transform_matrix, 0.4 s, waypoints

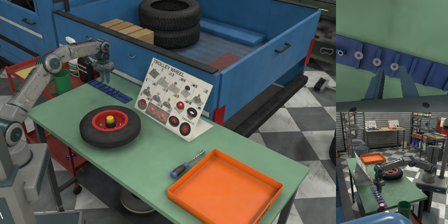R 616 -401 952, -1 0 -100, 44 90 0, 25. Base. Camera -1163 -579 1939, 82 -9 -57, -10 -99 1
matrix: -0.899 0.437 -0.009 0.616 0.437 0.899 0.003 -0.401 0.010 -0.001 -1.000 0.952; gripper: 0.025
base: 0.000 0.000 0.000

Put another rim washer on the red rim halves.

matrix: -0.909 0.416 0.000 0.628 0.416 0.909 0.001 -0.402 0.001 0.001 -1.000 0.905
